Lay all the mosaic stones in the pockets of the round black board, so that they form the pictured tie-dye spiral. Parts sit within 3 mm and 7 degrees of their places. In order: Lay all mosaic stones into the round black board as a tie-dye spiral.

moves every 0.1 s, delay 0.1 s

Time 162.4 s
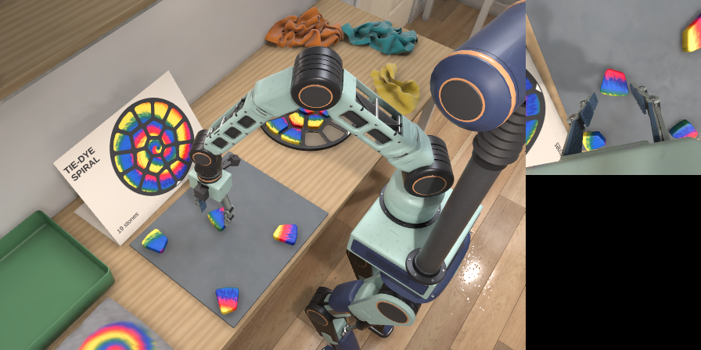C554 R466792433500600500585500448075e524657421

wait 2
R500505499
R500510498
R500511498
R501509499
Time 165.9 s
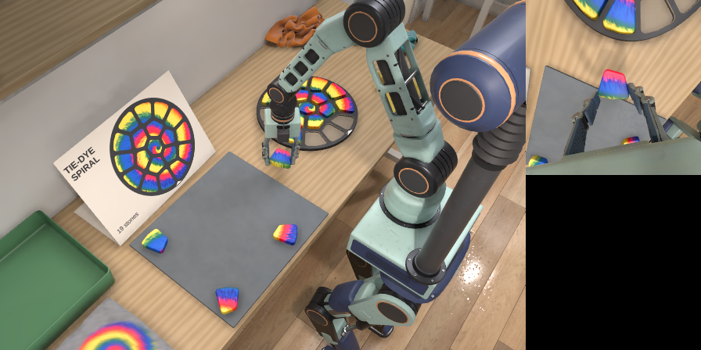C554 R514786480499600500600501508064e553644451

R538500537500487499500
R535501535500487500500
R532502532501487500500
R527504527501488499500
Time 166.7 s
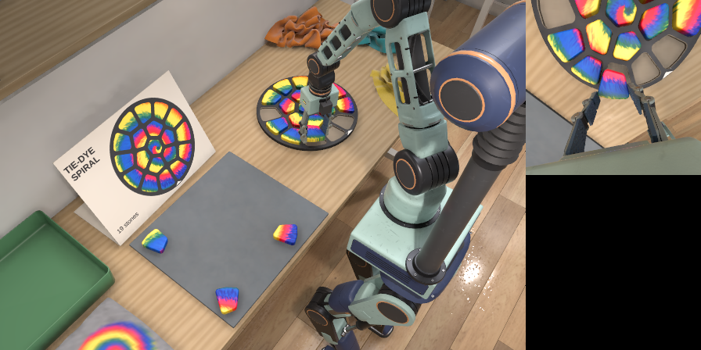C554 R540789506500600499590500544064e569646467

R503503504
R501501501500499500500
hold
hold
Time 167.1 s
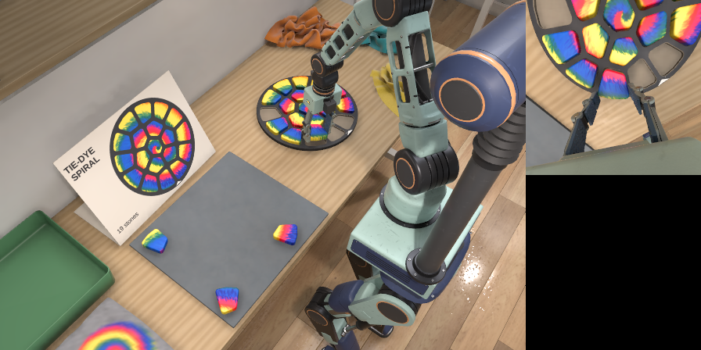C554 R542790508500600500588500548064e569647468

R500500500
hold
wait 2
R499506500
R498511500
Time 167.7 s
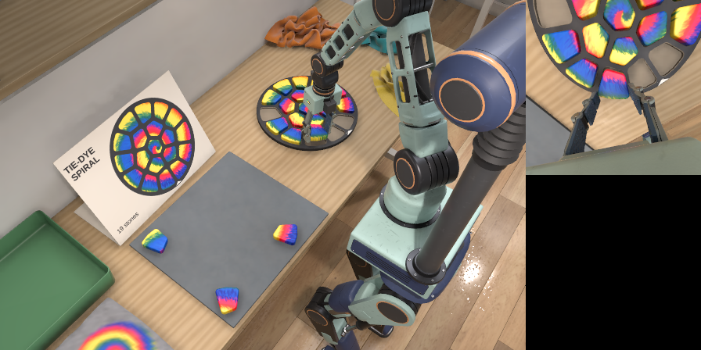C554 R542790508500600500588500548064e569647468

R499512501
R500509500
R500507500
R500505500
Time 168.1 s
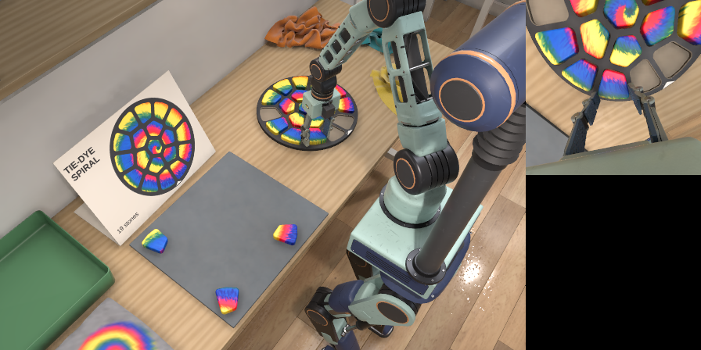C554 R541795508500600500588500548064e567650471

R500504500
R500502500
R500501500
R500501500500499500510
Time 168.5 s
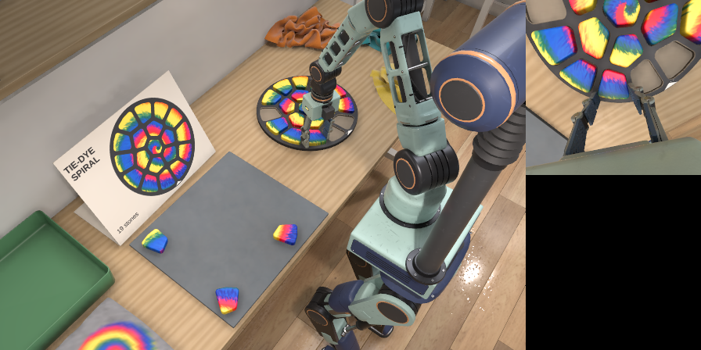C554 R541797508500600500588500548064e567651472

R500501500500499500507
hold
hold
hold
hold
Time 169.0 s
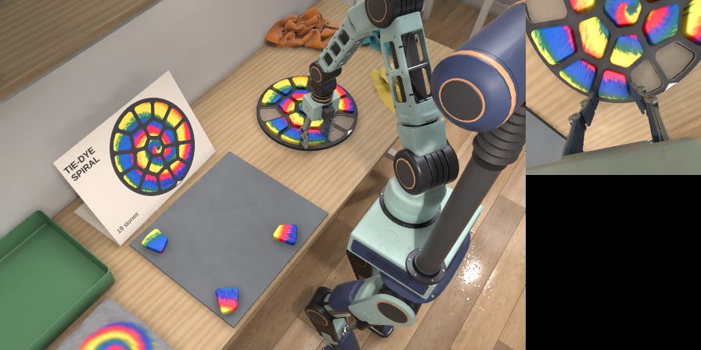C554 R541797508500600500587500549071e567651473

R500493500
R500487500
R499484498500501500500
R497484494500501500497
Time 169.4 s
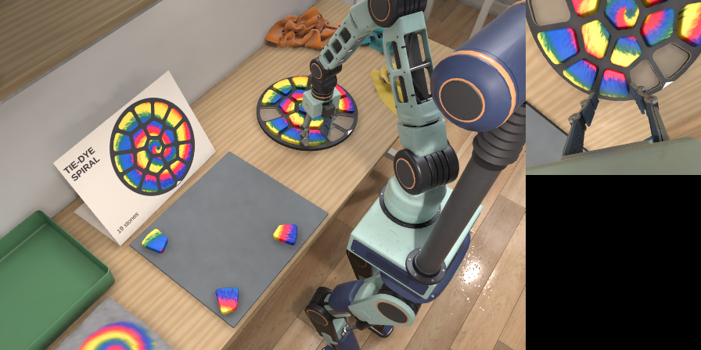C554 R541793508500600500587500549071e568650471

R493485487500501500500
R489489478500501500500
R484492469500501500500
R481494462500502500500
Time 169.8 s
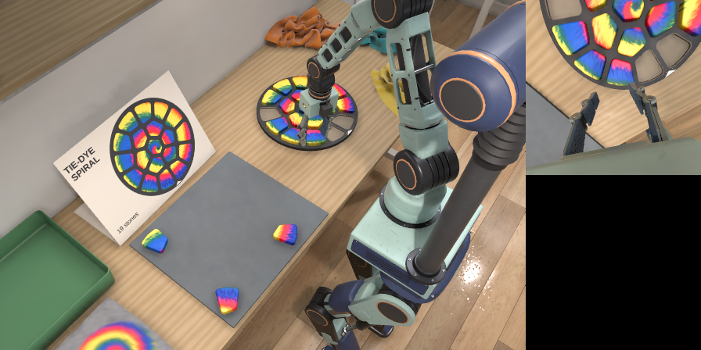C554 R538788501500600500588500547068e568645464

R478496456
R476498452499502500500e490493479
R476500452
R476500452499501500500
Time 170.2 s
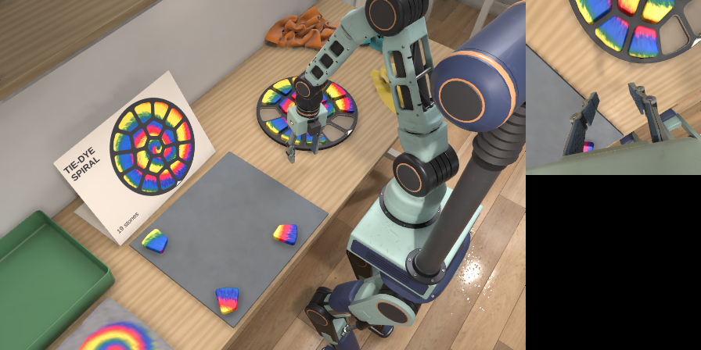C554 R528786482500600500590500544068e563641454

R475500451499502500500
R475500452
R476500451500501500500
R476500452500502501500
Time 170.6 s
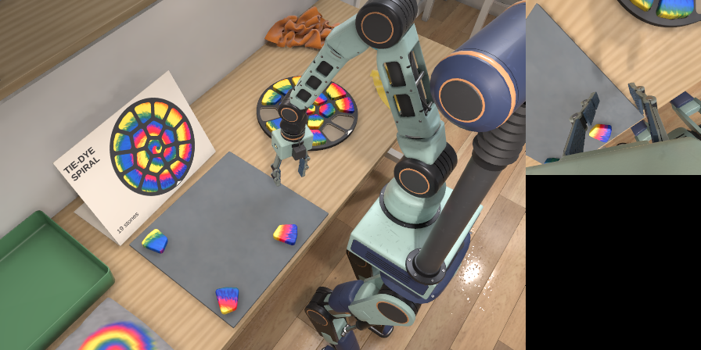C554 R517786460500600500591499542068e556640444

R476500452499502501500
R476500452499502500500
R475500451
R476500452499501500500
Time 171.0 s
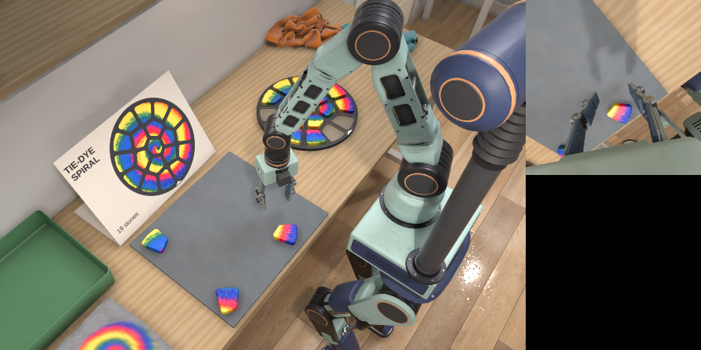C554 R506786439500600501592499540068e550640433

R476500452499502501500
R475501451
R475501452499501500500e485508482
R475500453499502500500e486508482
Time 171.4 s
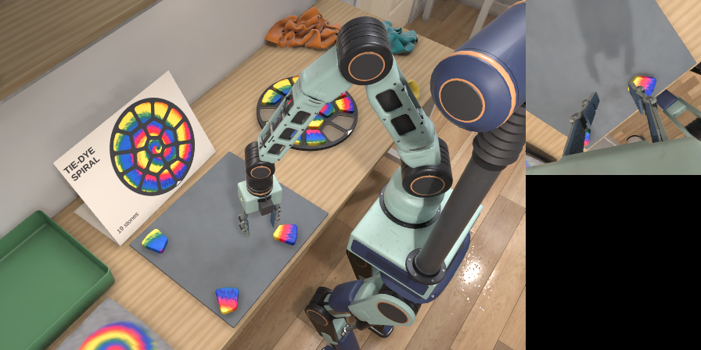C554 R496786418500600501593500538068e543642422

R475500452e486509479
R476501452500501501500e486510478
R477502454500502501500e486512478
R479503458e487513479
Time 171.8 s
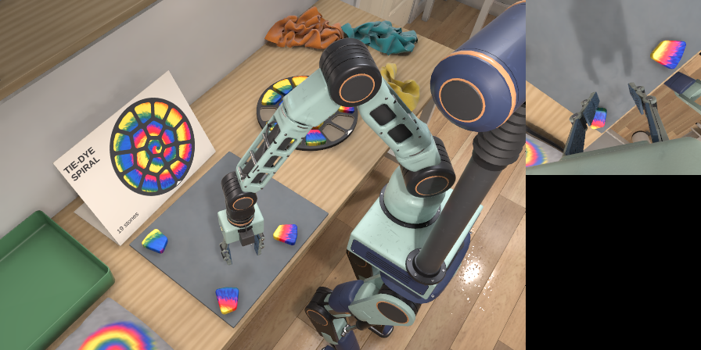C554 R485786397500600501594500535068e537646413

R482505465499501500500e488513482
R486507472499502500500e489512485
R490509480
R493508486
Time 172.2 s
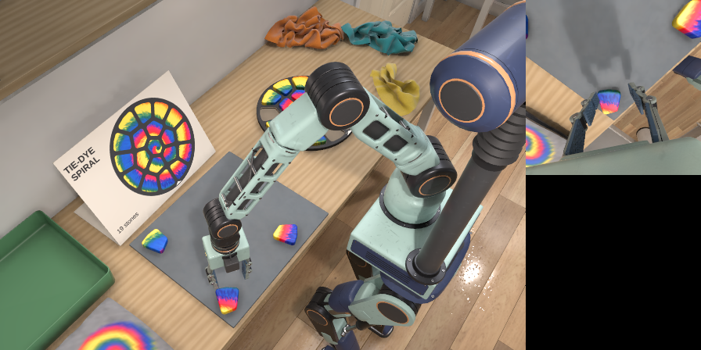C554 R479788384501600501594499533068e531652405

R496506492
R497504496
hold
hold
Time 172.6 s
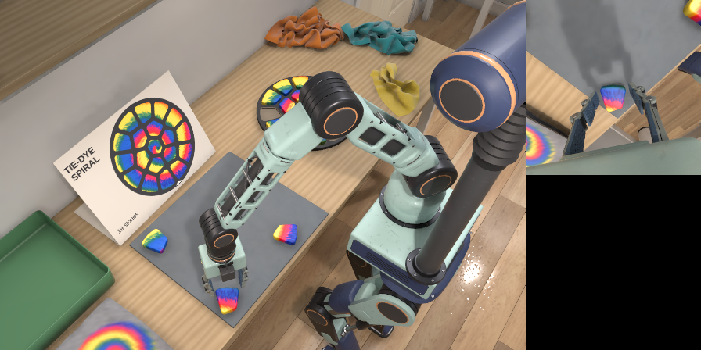C554 R476791379501600500595499533068e529655402

hold
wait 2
R500505500500501501500
R499510500
R500512500
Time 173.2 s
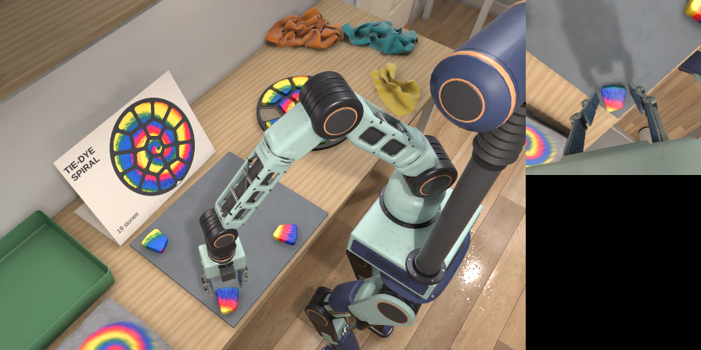C554 R476792379500600500595500532068e528655402

R500510500
R500506500
hold
hold
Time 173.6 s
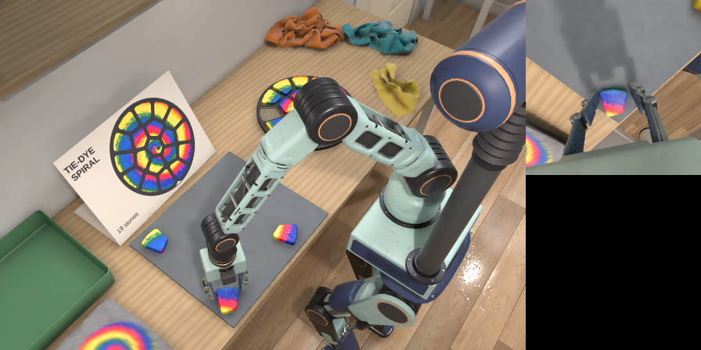C554 R476796379500600500595500532068e526658401

R500500500500500500488
hold
hold
hold
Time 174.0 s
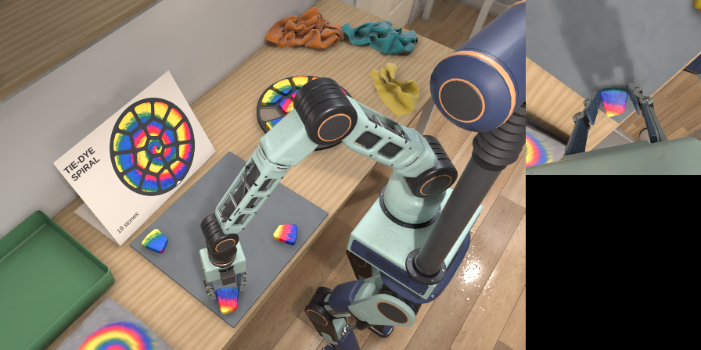C554 R476796379500600500595500532058e526658401

hold
hold
R500494500
R500487500
R501482502500502500500
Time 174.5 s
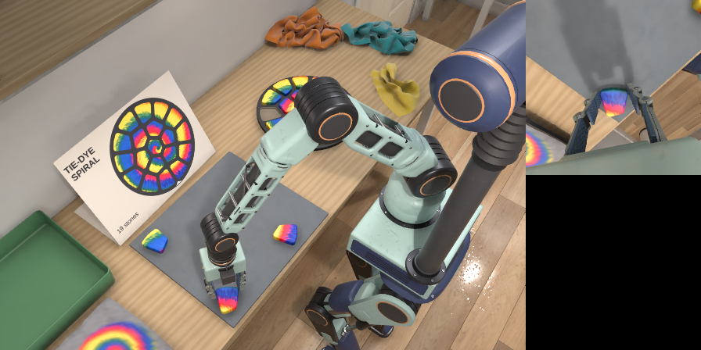C554 R476795379500600500595500532058e527657401

R503482505500506500500
R506484513500511500500
R510488522500516500500
R514493533500520499500
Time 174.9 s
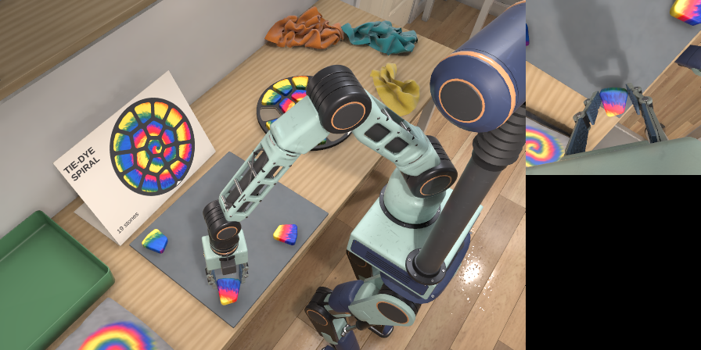C554 R478788383499600500598501520058e532652403

R518495540500523499500
R522497545500523500500
R525499547500523500500
R526500549500523500500
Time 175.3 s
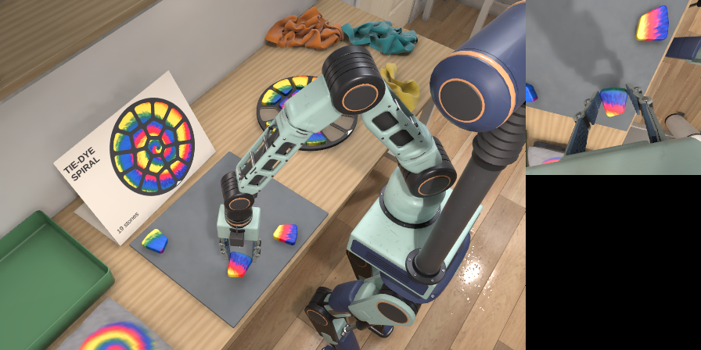C554 R487786401499600500599500487058e538646408

R527500549500523500500
R528499549500523499500
R528499548501523499500
R529500547501523499500
